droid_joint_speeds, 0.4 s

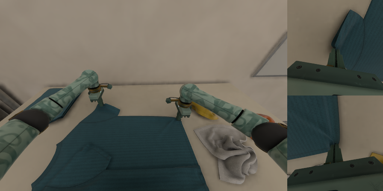R joints 75 26 -73 77 104 -110 -16, 561 -161 845, -1 1 -100, 99 15 -1, 2. L joints 68 38 -50 66 101 -120 -23, 592 353 872, 1 0 -100, -99 -15 -1, 2. Torso joints 295. Base. Head 7 40. Camera 168 11 1340, 76 9 -64, 12 -99 0

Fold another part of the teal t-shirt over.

[0.04, 0.09, -0.02, 0.20, 0.09, -0.07, 0.14, 1.00, 0.01, 0.29, -0.06, 0.58, 0.40, -0.25, 0.47, 1.00, 0.000, 0.000, 0.000, 0.000, 0.00, 0.00]
